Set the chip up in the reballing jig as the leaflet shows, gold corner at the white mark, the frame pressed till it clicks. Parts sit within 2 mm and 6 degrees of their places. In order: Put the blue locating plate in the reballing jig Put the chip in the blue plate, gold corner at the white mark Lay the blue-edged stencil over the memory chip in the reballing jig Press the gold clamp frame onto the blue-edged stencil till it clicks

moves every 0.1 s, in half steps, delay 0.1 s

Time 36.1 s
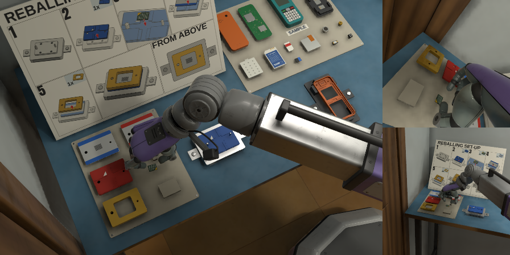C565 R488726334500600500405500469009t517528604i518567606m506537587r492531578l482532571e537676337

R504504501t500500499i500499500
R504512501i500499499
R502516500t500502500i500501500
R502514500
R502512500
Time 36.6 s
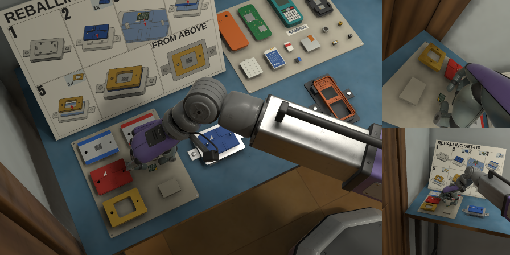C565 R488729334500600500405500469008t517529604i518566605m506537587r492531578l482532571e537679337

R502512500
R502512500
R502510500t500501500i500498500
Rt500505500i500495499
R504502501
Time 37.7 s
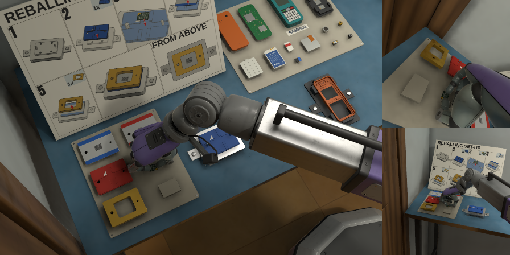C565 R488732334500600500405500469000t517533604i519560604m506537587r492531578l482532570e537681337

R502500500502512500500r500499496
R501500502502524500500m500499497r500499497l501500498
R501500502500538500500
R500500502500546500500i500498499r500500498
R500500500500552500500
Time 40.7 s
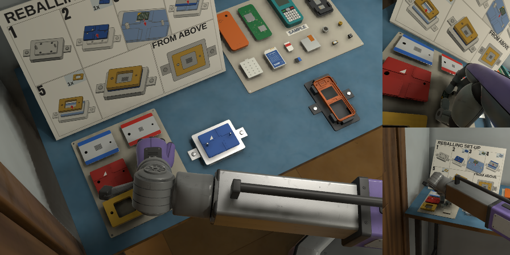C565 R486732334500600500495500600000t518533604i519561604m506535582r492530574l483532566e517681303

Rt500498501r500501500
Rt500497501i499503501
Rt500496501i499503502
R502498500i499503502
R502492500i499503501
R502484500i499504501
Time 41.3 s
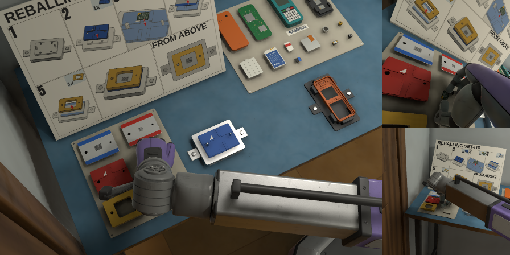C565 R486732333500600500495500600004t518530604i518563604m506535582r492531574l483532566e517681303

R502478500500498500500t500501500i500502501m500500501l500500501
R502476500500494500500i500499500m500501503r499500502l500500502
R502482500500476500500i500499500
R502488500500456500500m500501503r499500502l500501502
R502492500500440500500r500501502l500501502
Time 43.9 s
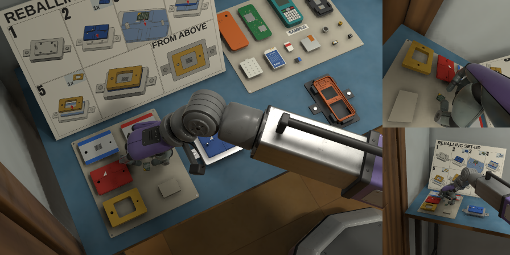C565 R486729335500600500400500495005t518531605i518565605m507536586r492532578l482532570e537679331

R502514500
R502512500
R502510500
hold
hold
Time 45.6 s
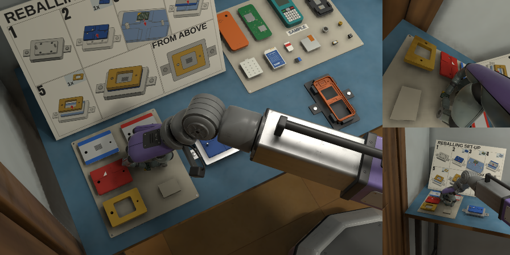C565 R486732335500600500400500495000t518535604i519558603m507535583r492531575l482531567e537681332

R502484499m500498496r500499496l501500497
R502480500t500502499i500498499m500499496r500499496l501500497
R502480500t499499501i499499500m500503507r499501505l499502507
R502480500t499502501i500499500
R502482500t499503501i500499500
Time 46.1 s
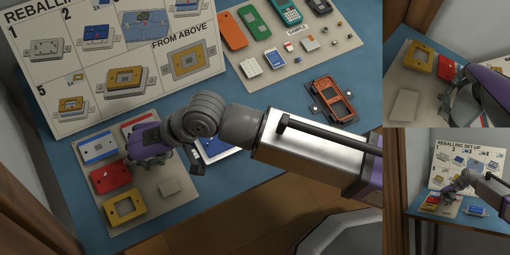C565 R486729335500600500400500495000t518539603i520554602m507533580r492530573l483531564e537678331

R502488500t500504500
R502494500t500503500
Rt500503500
Rt500499499l501500500
Rt501501498i501497498m500499497r501499496l501500498
R502496500t501500498i501498499r501499497
R502492500t500497499i499503500m500500499r500500498l501500500
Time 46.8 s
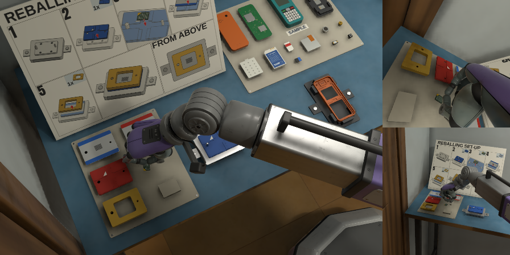C565 R486726335500600500400500495000t517541604i520553602m507536585r491531577l482532569e537677331

Rt500492501i499509502m500501502r500500501l500500502
Rt499491501i498510502r500501502
Rt500494501
Rt500497500
hold
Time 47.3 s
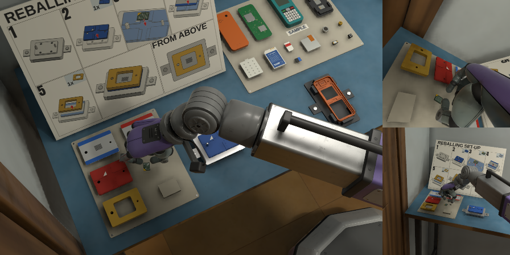C565 R486726335500600500400500495002t517532604i518563604m507536586r492531578l482532570e537676332

hold
R502504499500498500500
R502512499500494500500
R500518500498492500500
R500518500498492500500
R502516500
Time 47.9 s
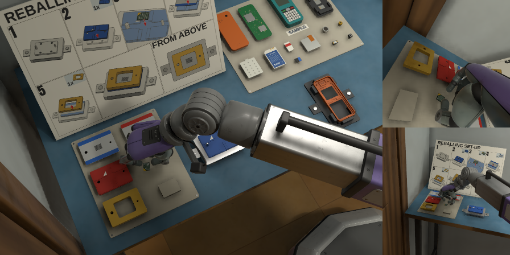C565 R485729335500600500400500491003t517532604i518563604m507536587r492532578l482532570e536679333

R502514500
R502512500
R502510500
hold
Ri500501501
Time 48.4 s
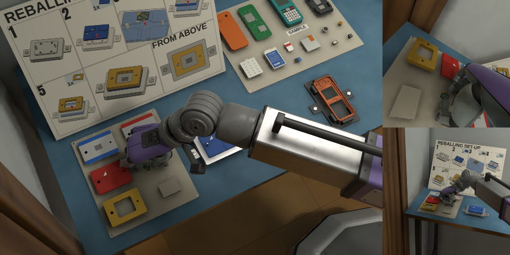C565 R485732334500600499401500490003t517532604i518563604m507536587r492532578l482532570e536681333

R504502501502498500500t500502500i500500501
Rt500505500i500496500
R502502500500500500500
R502500500
Rt500502500i500496500
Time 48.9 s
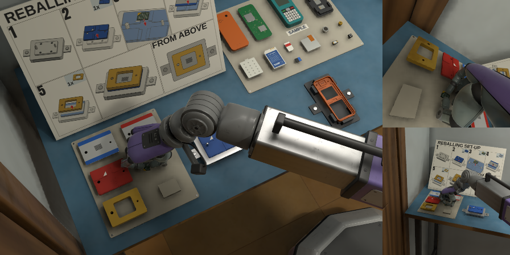C565 R485732335500600500401500489000t517536604i519560603m507536587r492532578l482532570e536681333

R502498500
R502498500t500499500i500499500r500499499
Rt501501498i501498499m500498496r500499496l501500497
R504496501l502499496
Rt500504499i500497499m500498496r500499496
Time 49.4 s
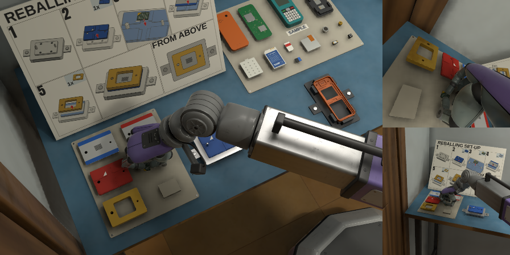C565 R485732335500600500401500489000t518536603i519559604m507535584r492531575l482532568e536681333

R502494500t500503499m500498496r500499496l501499496
R502490500m500498496r500499496
R502484500m500499496r500499496l501500497
R502480500i501496498m500500497r500499496
R502480500
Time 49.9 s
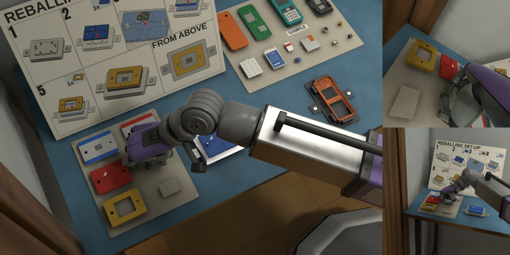C565 R486730335500600500401500489000t518536604i519558604m507533579r492529571l483531563e537680333

R502480499t500503498m500500497r500500497l500500499
R502482499
R502488500
hold
R502496500
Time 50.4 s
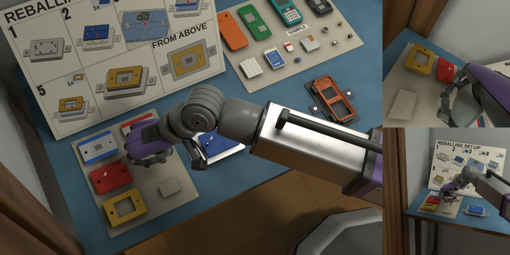C565 R486726335500600500401500489000t518536604i519558604m507533575r492529569l483531561e536677333

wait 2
R510486502500502500500
R519472507500508500500
R529460509498520500500
R534458511497532497500
R542464513497542497500
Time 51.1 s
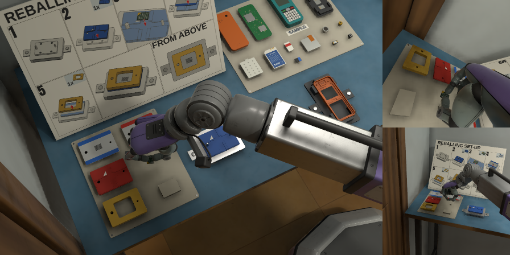C565 R489721336500600499400500498000t518536604i519558604m507533575r492529569l483531561e541671332

R547476516497546497500
R549486517497550497500
R549494517495550497500
R549498517494550499500
R549498517494550499500
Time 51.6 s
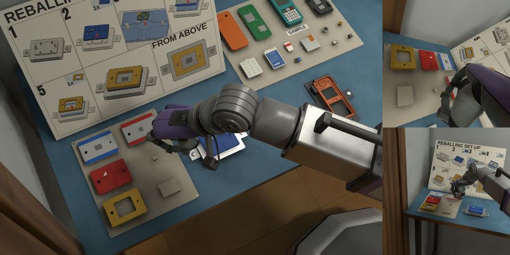C565 R501717339501600494408504538000t518536604i519558604m507533575r492529569l483531561e552668327

R549498517496550499500
R549500517496550499500
R551500517496550499500
R553500518494550499500
R557500519496548499500
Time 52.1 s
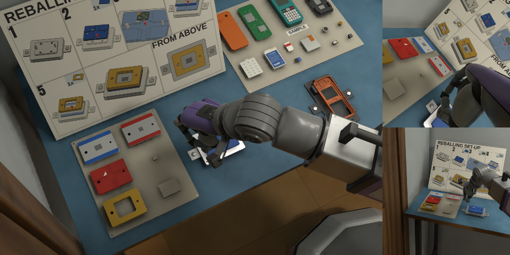C565 R513717343497599489432506573000t518536604i519558604m507533575r492529569l483531561e560668323

R559502519496544499500
R554516516498530500500
R542532513498518500500
R525536508
R510530502
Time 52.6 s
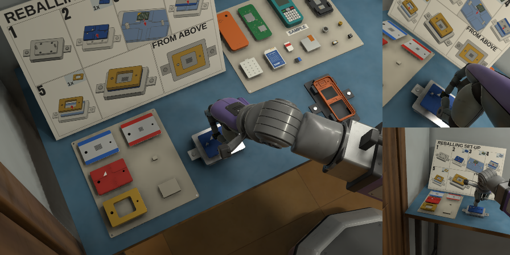C565 R525721347494599487455509589000t518536604i519558604m507533575r492529569l483531561e568672322

R502516500
hold
hold
hold
R502502500
R502504500
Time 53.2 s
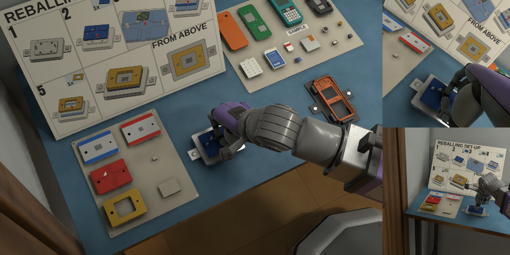C565 R525724347494599487455509589000t518536604i519558604m507533575r492529569l483531561e568674322

R502506500
R502506500
R502506500
R502506500
hold
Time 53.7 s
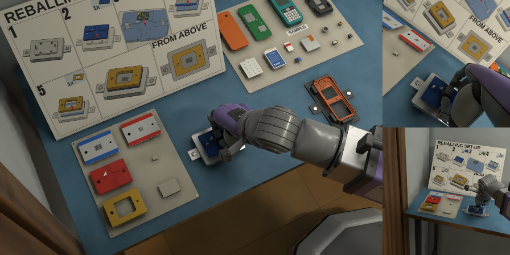C565 R525726347494599487455509589000t518536604i519558604m507533575r492529569l483531561e568676322

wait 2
R501500502
hold
Rt499502499i500497498
R501500502t500501500i500499500
R501500504502500499500t500499500i500501500r500500499
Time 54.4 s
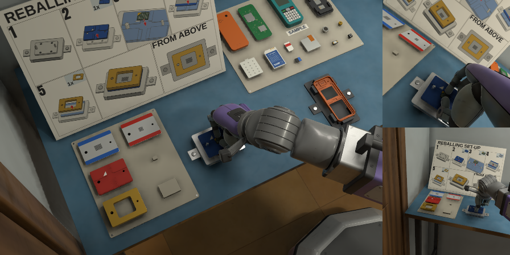C565 R525727347494599487455509589000t518536604i519558604m507533575r492529569l483531561e568676322

R501500504511500499500r500500499
R500498502517500498500r499500500
R500494500515500500500r499500500
R500490498507500498500t500498500i500502501r501500500
R502488499503500497500t500494501i499506501m500500501r500500501l500500501
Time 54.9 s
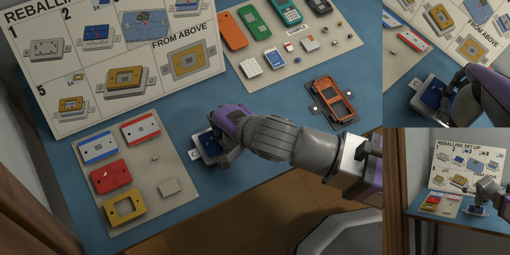C565 R525726348496600497455501589000t518534604i519560604m507533575r492529569l482530561e567676319

R502486499503500495500t500495500i499505501m500501506r500501503l500501505
R502486499505500495500t499498499m499502508r499502505l500501506
R502486499505500495500m500501504r499502505l500501506
Rt500501500m500501503l500501505
R500496498m500501503r500500502l500501502
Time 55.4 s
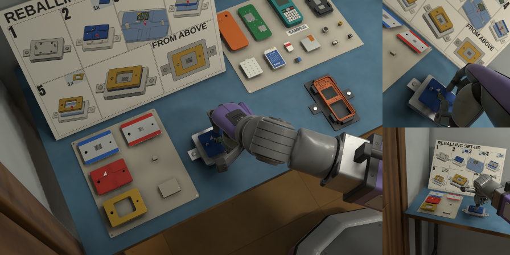C565 R525723348500600500455500589004t517530604i518565605m507534582r491531576l482531568e565674317

Rr500500502l500501502
Rm500501503l500501502
Rm500501503
R502490500500498500500t500497500i499503500
R500472500500496500500t499493500i499507500
R487460501500490500500t499491501i499510500
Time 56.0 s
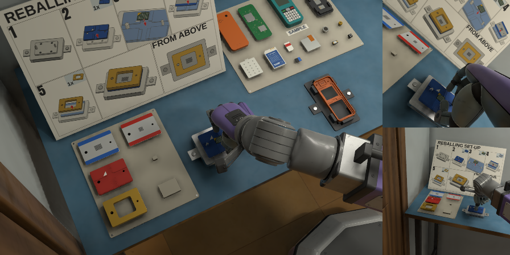C565 R525721348500600500454500589009t517528604i518568605m507536587r491531578l482532570e565672317

R467456500500480500500t499490502i499511500
R444462500500468500500t498489504i498510504
R430476499500458500500t498489506i498510508
R424488499500452502500t499491508i499508509
R424496499500448502500i500505506
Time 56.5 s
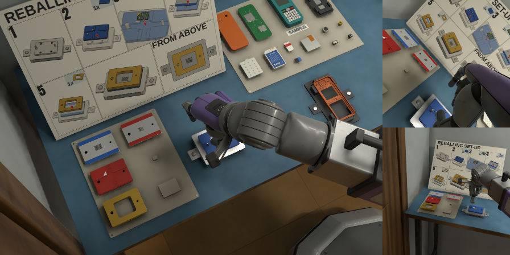C565 R511714347501600500431500572034t515511611i515584613m507536587r491531578l482532570e557666322

R426498500500446502500t500497504i500502503
R428500500500446502500
R430500501498446501500
R432500499498446501500
R434500500500446502500
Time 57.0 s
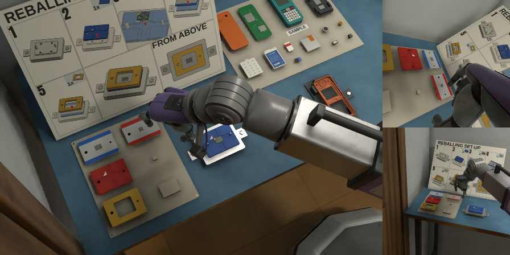C565 R493714347501600500406501533038t515509615i515586616m507536587r491531578l482532570e543666333

R432500499500444502500
R430500499500446502500
R430502501498446501500
R428508498498448500500
R424512499498448500500
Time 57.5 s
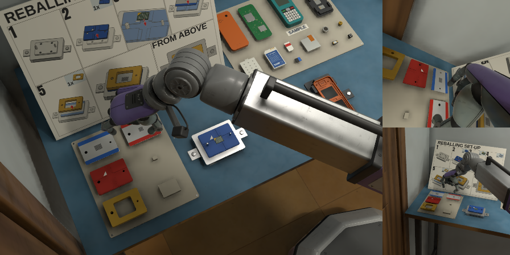C565 R475715347501600500401501487038t515508615i515586616m507536587r491531578l482532570e524666345

R426518498500454502500
R434520500500462502500
R449520499500472502500
R463518499498482501500
R480512499500490502500
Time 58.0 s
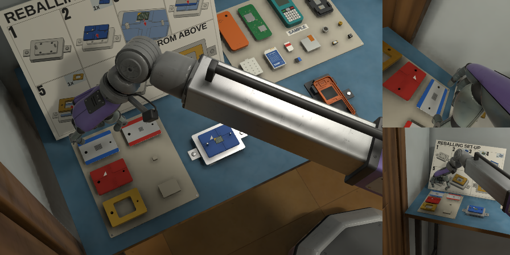C565 R459720347501600500409501458038t515509615i515586616m507536587r491531578l482532570e506671352

R492504500500496500500
hold
hold
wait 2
R505504495
R509510490
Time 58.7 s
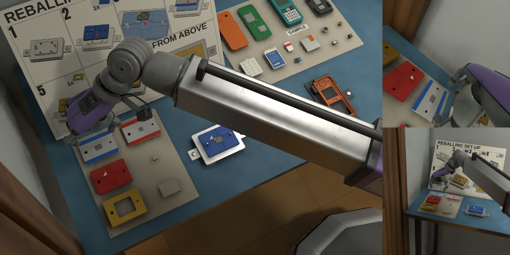C565 R458721347501600500410501456038t515508615i515586616m507536587r491531578l482532570e504672352

R512514486
R509516488
R506518491
R505520497
R504518499
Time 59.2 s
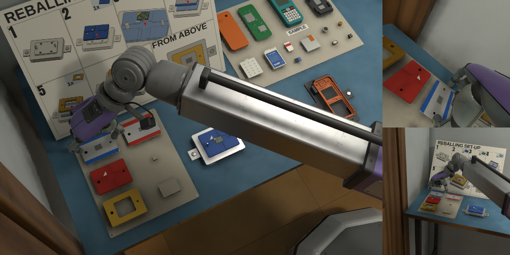C565 R459726344501600500410501456038t515508615i515586616m507536587r491531578l482532570e506676350

R504514501
hold
R502504500
Rt500502497i500498498
Rt500505499i500495500m500500499
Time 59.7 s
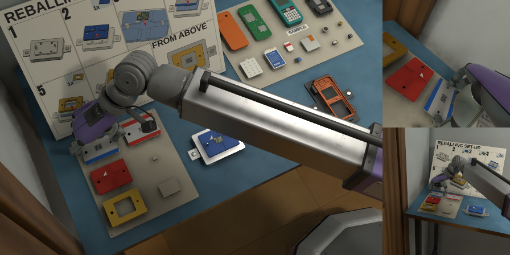C565 R459728344501600500410501456038t515508615i515586615m507536587r491531578l482532570e506677350

Rt501513498i502487499m500499496r500499496l501499498
Rt501518497i502481497m500498496l502499496
Rt501516497i502483497m500498496r500499496
Rm500498496r500499496l502500496
Rt501515498m500498496r500499496l501500496
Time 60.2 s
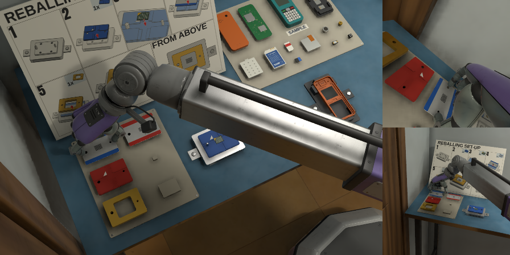C565 R459728344501600500410501456034t515510614i515585615m507534582r492530574l483531565e506677350

Ri502484498m500499496r500499496l501499496
Rt501514498m500499496r500499496l501499496
R502498500i502485498m500499496r500499496l501500496
R502492500m500499496r500499496
R502484500m500499496r500499496l500500498
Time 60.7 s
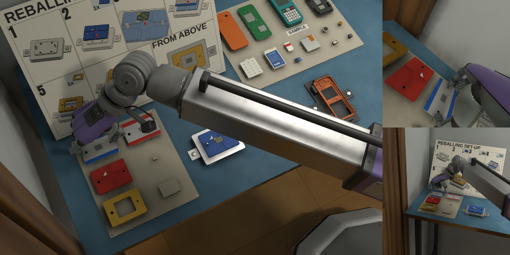C565 R459728344501600500410501456033t516510614i515585615m507532575r492529568l484531559e506677350

R502476499t500513498m500500497r500500496l500500498
R504472499i501486498m500500497
R504472499
R502474500m500501498r500500497
R502478500
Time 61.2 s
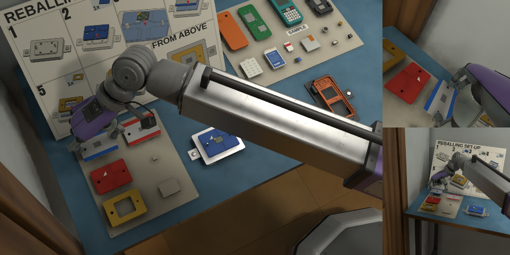C565 R459722344501600500410501456033t516510614i515585614m507532571r492529565l483531556e506672350

R502484500
hold
R502496500
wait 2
R522492503
R546486507
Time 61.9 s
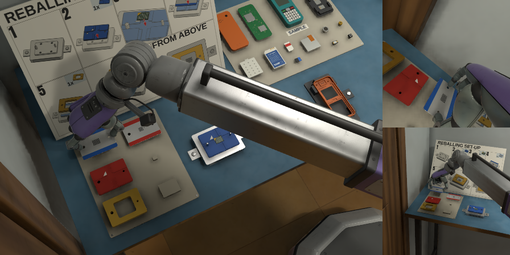C565 R459720344501600500410501456034t516510614i515585614m507533570r492528564l483531556e507671350

R573480512
R591480515
R605484517
R611490518
R611494518
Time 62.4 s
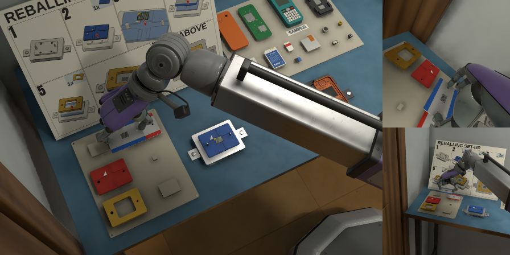C565 R480717347500600500410501456034t516510614i515585614m507533570r492528564l483531556e528668352

R611496520499498498500
R612498520
R611500520
R607504519
R599506517
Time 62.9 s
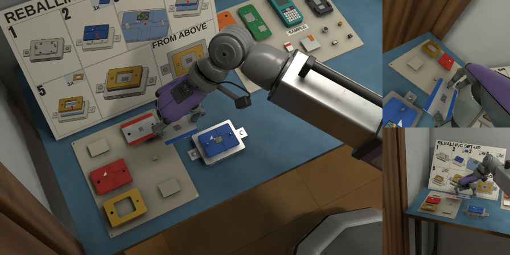C565 R507717352501600500410501456034t516510614i515585614m507533570r492528564l483531556e554669355

R575508513
R553506509
R528502505
hold
hold
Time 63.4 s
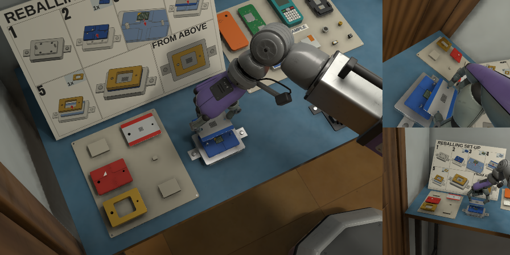C565 R521718354501600500410501456034t516510614i515585614m507533570r492528564l483531556e565670356

hold
R507500489
R514502477502500500500
R518506470503498503500
R518508470
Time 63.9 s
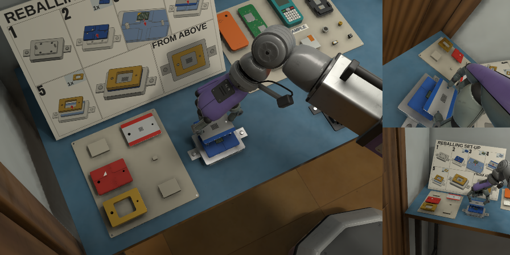C565 R523719351501600501410501456034t516510614i515585614m507533570r492528564l483531556e567670352

R514512479501500502500t499513498m500500499
R507516489
R502518499
R502516500
R502510500
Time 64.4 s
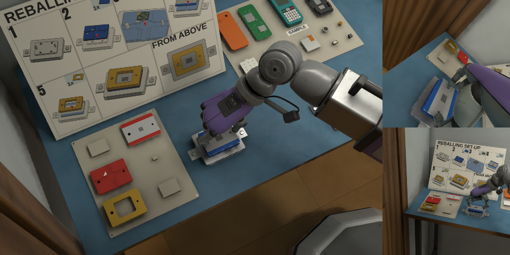C565 R524723348500600502411501455034t515510614i515585614m507533570r492528564l483531556e569674349

hold
hold
hold
Rt500507499i501493499r500500499
Rt499500500i500499500r500501500
Rt500499501i500501501r499500500
